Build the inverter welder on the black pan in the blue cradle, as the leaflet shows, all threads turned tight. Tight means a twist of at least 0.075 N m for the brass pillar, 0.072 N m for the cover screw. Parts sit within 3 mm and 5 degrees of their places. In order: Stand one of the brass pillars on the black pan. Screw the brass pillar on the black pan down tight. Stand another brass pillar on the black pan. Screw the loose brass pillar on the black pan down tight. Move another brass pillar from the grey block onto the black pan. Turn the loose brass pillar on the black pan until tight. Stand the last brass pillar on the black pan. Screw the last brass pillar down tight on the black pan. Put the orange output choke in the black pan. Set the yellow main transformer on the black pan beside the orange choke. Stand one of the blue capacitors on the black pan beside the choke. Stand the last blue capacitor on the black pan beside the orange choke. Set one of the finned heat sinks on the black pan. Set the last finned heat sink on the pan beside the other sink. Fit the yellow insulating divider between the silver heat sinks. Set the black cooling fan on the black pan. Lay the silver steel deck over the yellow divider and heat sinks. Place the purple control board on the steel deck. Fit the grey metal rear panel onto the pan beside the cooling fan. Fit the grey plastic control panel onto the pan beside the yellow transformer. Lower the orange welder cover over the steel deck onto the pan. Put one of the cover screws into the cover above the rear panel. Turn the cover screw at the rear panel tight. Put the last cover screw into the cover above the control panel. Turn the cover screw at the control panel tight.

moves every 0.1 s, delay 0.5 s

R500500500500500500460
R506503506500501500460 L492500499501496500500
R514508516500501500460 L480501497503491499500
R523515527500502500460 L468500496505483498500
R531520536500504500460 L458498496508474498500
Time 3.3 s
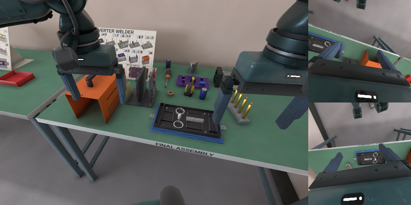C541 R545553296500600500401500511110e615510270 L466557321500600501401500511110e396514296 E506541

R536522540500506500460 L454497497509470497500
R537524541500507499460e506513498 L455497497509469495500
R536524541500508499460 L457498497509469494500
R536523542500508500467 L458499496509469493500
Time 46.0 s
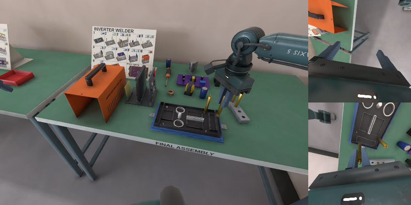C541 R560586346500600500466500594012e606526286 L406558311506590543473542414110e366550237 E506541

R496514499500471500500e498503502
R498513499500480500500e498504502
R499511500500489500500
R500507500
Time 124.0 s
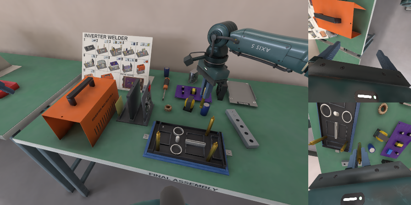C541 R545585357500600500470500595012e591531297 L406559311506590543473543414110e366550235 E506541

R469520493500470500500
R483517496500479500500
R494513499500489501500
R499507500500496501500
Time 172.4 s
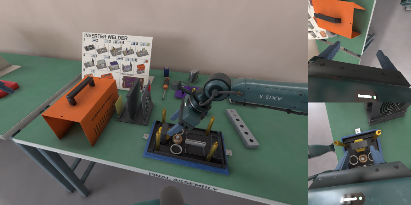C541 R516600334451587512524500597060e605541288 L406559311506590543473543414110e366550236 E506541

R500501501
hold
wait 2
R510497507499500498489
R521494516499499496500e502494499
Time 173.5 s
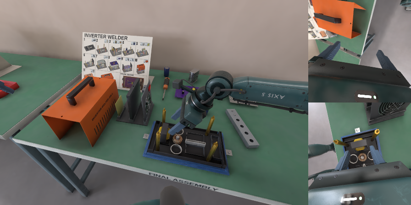C541 R519599336453588511524501597055e606540288 L406559311506590543473543414110e366550235 E506541

R542508539497498484500
R541512536497499485500
R539514532497499486500
R531513524498499489500
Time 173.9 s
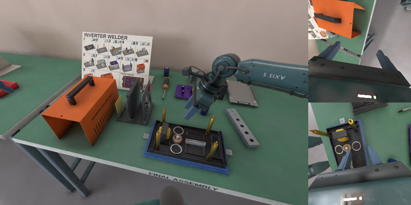C541 R535596351468594507522500597049e600536292 L406559311506590543473543414110e366550236 E506541

R521511516499499492500
R511507508
hold
hold
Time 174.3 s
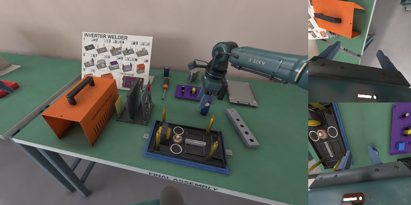C541 R553600367490599500520502598049e587537300 L406559311506590543473543414110e366550236 E506541

hold
R501508501501500499500
R501516502
R501520501501500499500
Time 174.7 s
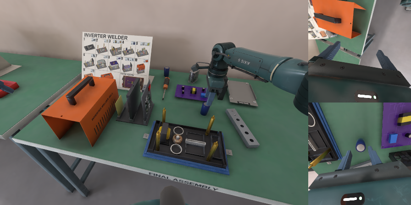C541 R561604373499600498519502598049e580539302 L406559311506590543473543414110e366550236 E506541

R500520501
R500518500
R500514500
R500507500
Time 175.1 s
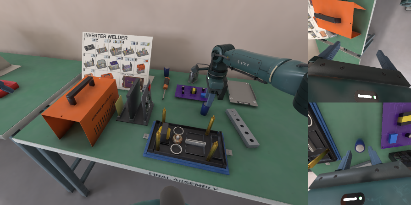C541 R561607374500600499519501598049e580541302 L406559311506590543473543414110e366550236 E506541

hold
hold
R500500500500500500460
R500500500500500500460
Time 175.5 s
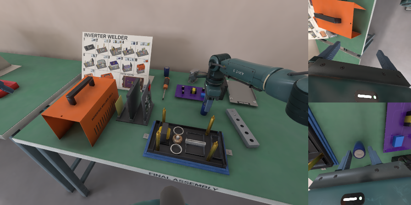C541 R561615374501600500519500598049e579545302 L406559311506590543473543414110e366550236 E506541

R500500500500500500460
R500500500500500500463
hold
hold
hold
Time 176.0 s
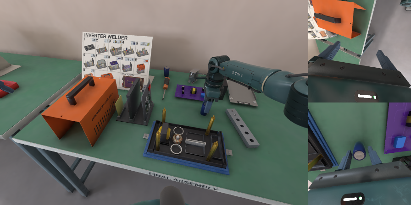C541 R561615374501600500519500598041e579545302 L406559311506590543473543414110e366550236 E506541

hold
R500493500
R500487500
R500484500
R500487500
R500492500
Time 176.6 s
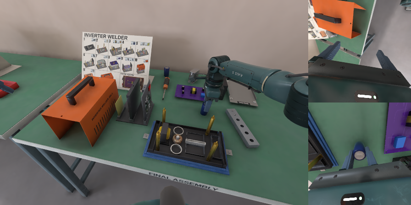C541 R561615374501600500519500598034e579545302 L406559311506590543473543414110e366550236 E506541

hold
hold
hold
R492493494
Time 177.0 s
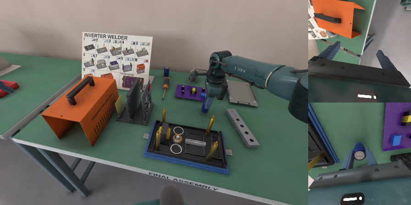C541 R561609374501600500519500598034e580542302 L406559311506590543473543414110e366550236 E506541

R482486487
R473479479500501500500
R467476472500502500500
R464479468e510479495
R461487465500502500500
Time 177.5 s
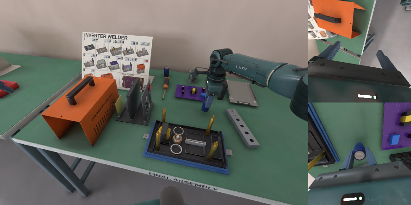C541 R561609374501600500519500598034e580542302 L406559311506590543473543414110e366550236 E506541

R459497464
R461505465499502500500
R466511470
R474515477500501500500
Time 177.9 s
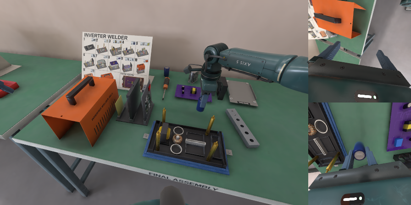C541 R548600363501600501520499598034e587533299 L406559311506590543473543414110e366550236 E506541

R485517487
R495515496
R499510499
R500503500
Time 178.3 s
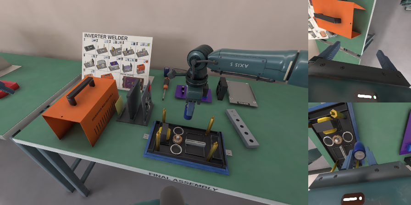C541 R531600348501600500523499597034e586531299 L406559311506590543473543414110e366550235 E506541

hold
hold
hold
R500504499499500501500
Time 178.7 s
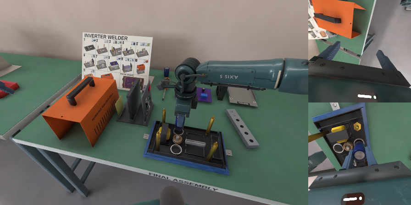C541 R525606343501600500524500597034e584534300 L406559311506590543473543414110e366550235 E506541

R500509499499501501500
R501511499
R500509500
R500509500
R500509500
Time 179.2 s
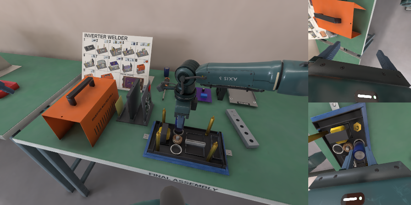C541 R525607343501600500524500597034e584534300 L406559311506590543473543414110e366550235 E506541

hold
hold
R500503500500500500510
hold
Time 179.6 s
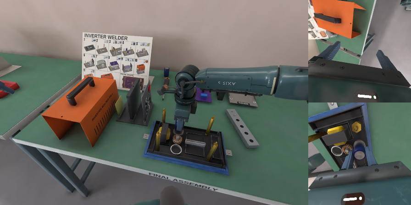C541 R526611343500600499525501597034e584536301 L406559311506590543473543414110e366550235 E506541

hold
hold
R500493500
R500483500
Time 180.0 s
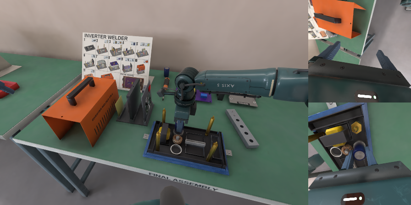C541 R526613343500600500525500597037e584537301 L406559311506590543473543414110e366550236 E506541

R500476500
R500475499
R500480500
R500491500
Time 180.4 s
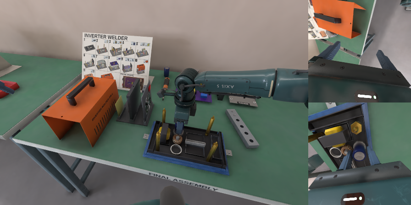C541 R526612343500600500525500597044e584537301 L406559311506590543473543414110e366550235 E506541

hold
hold
R508494510502504500505
R516488523506510501500e507491496
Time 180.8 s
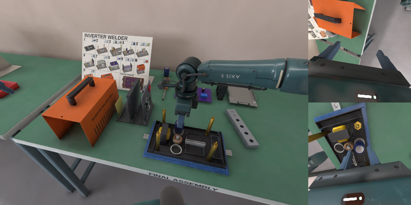C541 R526602343500600500525500597044e585532300 L406559311506590543473543414110e366550236 E506541

R524485536511519502500
R528486545515526503500
R529489549517529505500
R527493547518529507500
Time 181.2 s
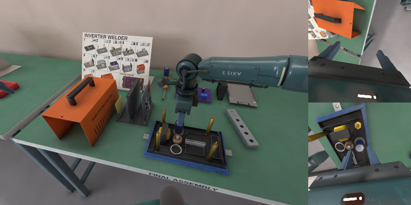C541 R527601344500600501527499596048e586532300 L406559311506590543473543414110e366550235 E506541

R525497544518529508500
R523500539517527509500
R517502530513520509500
R511503520510514507500
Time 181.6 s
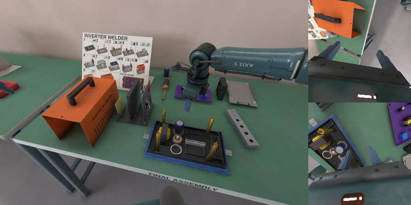C541 R538595363499598521559483579049e590529297 L406559311506590543473543414110e366550235 E506541

R505501510
R501501503502502501500
hold
hold
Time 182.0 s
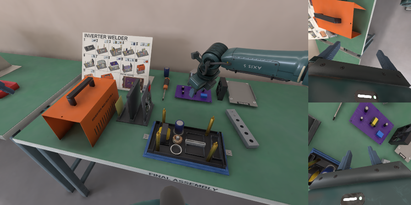C541 R548595379500590544586478546049e593531296 L406559311506590543473543414110e366550235 E506541

hold
B504503500
B512509500
B521516500
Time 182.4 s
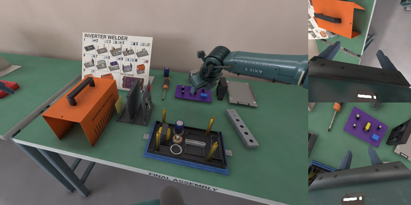C541 R550595382500588548590479539049e593532296 L406559311506590543473543414110e366550235 E506541

B529523500
B536527500
R500500500 B541531500
B543533501
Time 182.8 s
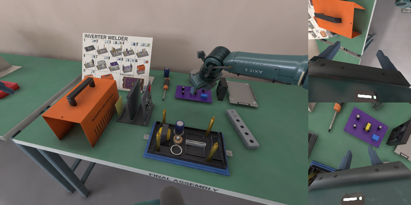C541 R549595382500587548590479539049e593533297 L406559311506590543473543414110e366550236 E506541

B545534501
B545534500
B543532500
B538529500
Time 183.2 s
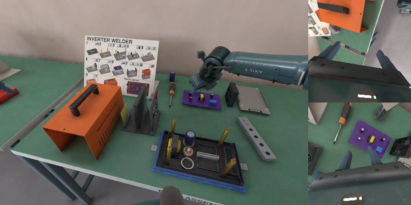C541 R549595382500588548590479539049e593532296 L406559311506590543473543414110e366550235 E506541

B532524500
B526519500
B518514500
B510508500
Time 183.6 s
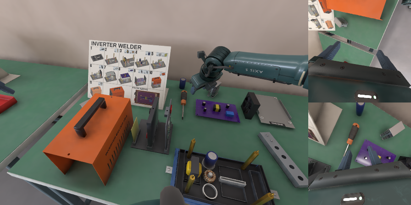C541 R550595382500588548590479539049e593532296 L406560311506590543473543414110e366550235 E506541

hold
hold
hold
hold
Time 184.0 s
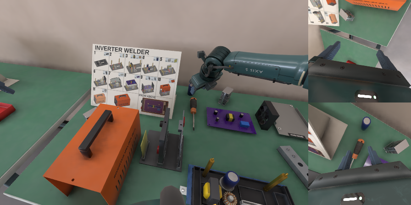C541 R550595382500588548590479539049e593532296 L406560311506590543473543414110e366550235 E506541

hold
R503501507503504503500
R506504515506509506500
R508508523510514509500
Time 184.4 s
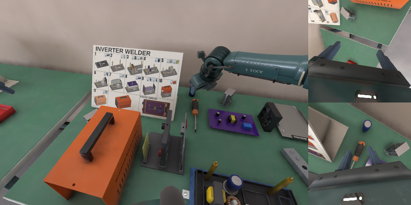C541 R550595382500588548590479539049e593532296 L406559311506590543473543414110e366550236 E506541

R508510529513518512500
R507515533513518513500
R505518533512515512500
R502516526509511509500
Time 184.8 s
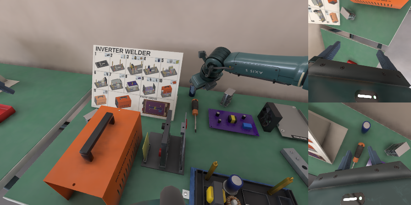C541 R551596385499585552593481532049e593534296 L406559311506590543473543414110e366550235 E506541

R500511518505506506500
R500505509503503503500
R500502503
hold
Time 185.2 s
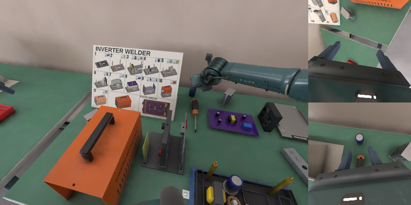C541 R554602399500575567600495506049e589542298 L406559311506590543473543414110e366550235 E506541

hold
R499506506
R499513512500499500500
R499518515
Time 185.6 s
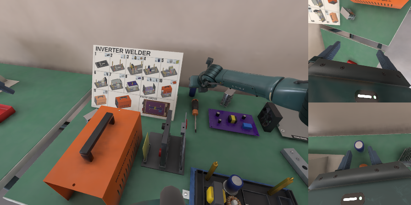C541 R554605403500571571600501499049e586546300 L406559311506590543473543414110e366550235 E506541

R500518516
R499515514
R499511510500500500500
R500506505
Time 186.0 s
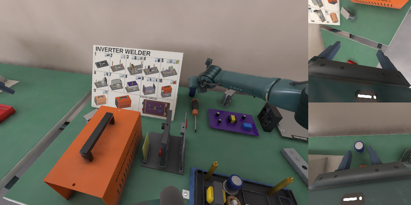C541 R554608406500571571600501500049e582549301 L406559311506590543473543414110e366550235 E506541

hold
hold
R500500500500500500460
R500500500500500500460
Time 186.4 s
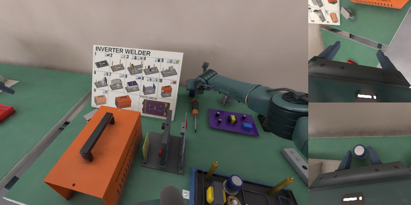C541 R553614412500571571600501500049e571555303 L406559311506590543473543414110e366550235 E506541

R500500500500500500460
R500500500500500500464
hold
hold
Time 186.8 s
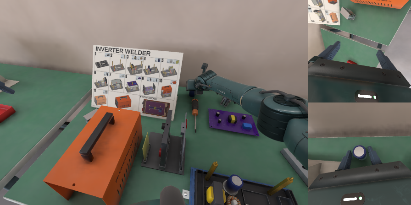C541 R554615412500571571600501500045e569556303 L406559311506590543473543414110e366550235 E506541

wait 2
R500493500
R500486501
R500484501
R500487500
R501492500
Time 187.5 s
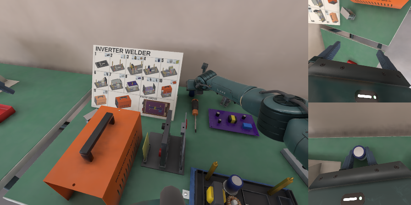C541 R554615412499571571600501500033e569556303 L406559311506590543473543414110e366550235 E506541

hold
hold
R501493489498496498500
R503485476495492495500
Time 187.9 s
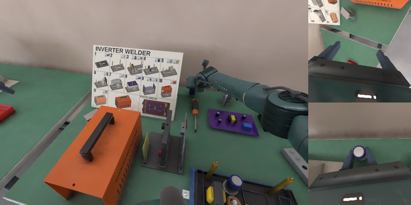C541 R553610413500571571600501500033e572553303 L406559311506590543473543414110e366550235 E506541

R506477462492487493500
R505474452489483491500e547468483
R506474447488480491500e543469480 Le500498499
R505476444487477491500
